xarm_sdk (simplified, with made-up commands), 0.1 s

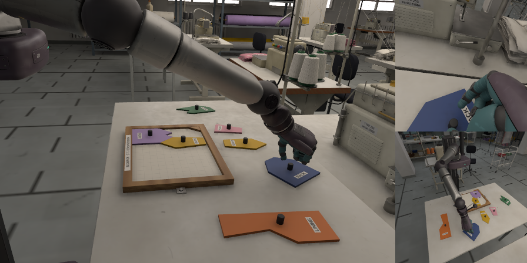R 772 -173 46, 15 34 -93, 91 -41 -1, 19, tips 15 23 125, 15 71 126, 6 44 74, -10 40 66, -22 39 59. Base. Camera 310 -785 427, 27 87 -40, 96 -27 4
arm.set_servo_cartesian([772.2, -173.3, 46.3, -179.6, -21.9, 65.9])
arm.set_gripper_position(169)
arm.move_thumb(15.0, 23.2, 124.6)
arm.move_index(14.8, 70.7, 125.6)
arm.move_middle(6.4, 43.8, 73.9)
arm.move_ring(-10.0, 40.0, 66.1)
arm.move_little(-21.5, 39.0, 59.3)
base.move(0.0, 0.0, 0.0)

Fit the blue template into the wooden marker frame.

arm.set_servo_cartesian([772.0, -173.0, 43.6, -179.7, -21.8, 66.0])
arm.set_gripper_position(167)
arm.move_thumb(15.1, 23.1, 124.6)
arm.move_index(14.6, 71.0, 125.6)
arm.move_middle(6.4, 43.7, 74.0)
arm.move_ring(-10.3, 40.3, 66.3)
arm.move_little(-21.1, 38.9, 58.9)
base.move(0.0, 0.1, 0.0)
